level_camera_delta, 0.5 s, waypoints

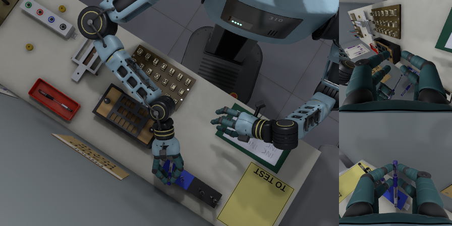R -9 989 -86, 9 40 -91, -99 9 -6, 4, tips 19 -11 130, 19 10 131, -19 10 130, -19 -11 130. L 154 1010 92, -70 67 24, 55 72 -43, 21, tips 19 19 131, 19 -19 131, -19 -18 131, -19 19 131. Base. Camera 1186, -1 99 11, 100 1 0

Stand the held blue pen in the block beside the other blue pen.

R489523488492503510496t500511495i500482491m500483492r500517492 L500500500500500500501t500500500i500500500m500499500r500500500 B500500500
